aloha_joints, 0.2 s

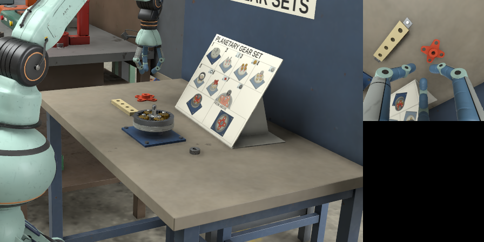R joints -29 33 76 -6 63 14, 499 275 122, 0 -1 -100, 96 29 -1, 31, tips 0 -27 145, 19 11 144, -19 11 144. Torso joints 226. Base. Camera -443 -1565 619, 49 82 -32, 87 -50 5
[-0.503, 0.583, 1.322, -0.102, 1.096, 0.252, 0.22, 0.000, -0.027, 0.145, 0.019, 0.011, 0.144, -0.019, 0.011, 0.144, 0.226, 0.000, 0.000, 0.000]

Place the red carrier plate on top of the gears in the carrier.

[-0.530, 0.678, 1.232, -0.103, 1.083, 0.274, 0.29, 0.000, -0.029, 0.147, 0.025, 0.015, 0.147, -0.025, 0.014, 0.147, 0.226, 0.000, 0.000, 0.000]
